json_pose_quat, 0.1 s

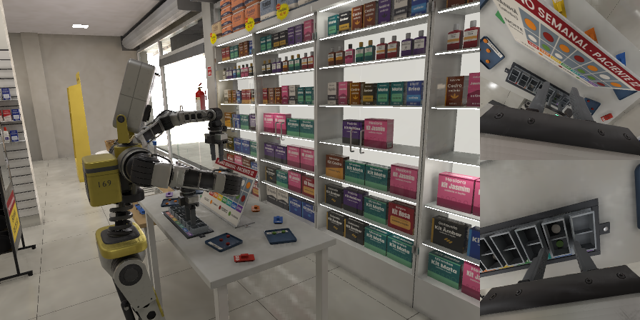R 269 6 45, -1 0 -100, 0 -100 0, 50. L 460 99 283, 0 0 -100, 34 -94 0, 40. Base. Camera -178 -1306 589, 47 86 -20, 87 -48 -5
{"right": {"position": [0.269, 0.006, 0.045], "rotation": [0.000, -1.000, -0.002, 0.003], "gripper": 0.050}, "left": {"position": [0.460, 0.099, 0.283], "rotation": [0.001, 0.985, 0.175, 0.001], "gripper": 0.040}, "base": [0.000, 0.000, 0.000]}

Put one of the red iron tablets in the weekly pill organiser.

{"right": {"position": [0.269, 0.006, 0.063]}}
